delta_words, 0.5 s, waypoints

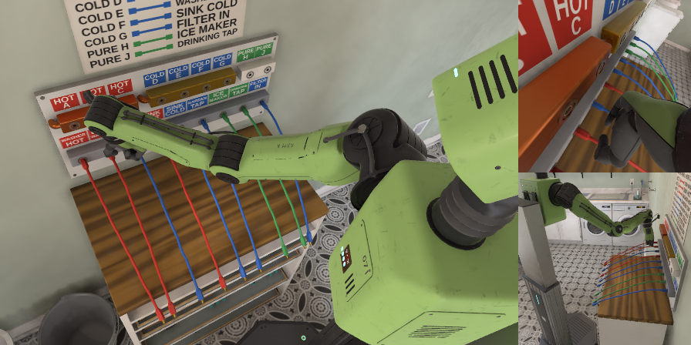R -256 846 646, -44 90 -3, 76 39 52, 9, tips 17 30 107, 18 64 108, 7 44 74, -10 40 66. Base. Camera 1904, 10 80 59, 99 -13 0

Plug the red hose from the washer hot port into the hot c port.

R right 2 up 4 tipaway 0 close 1t500500500i500500500m500500500r500500499 B499500500
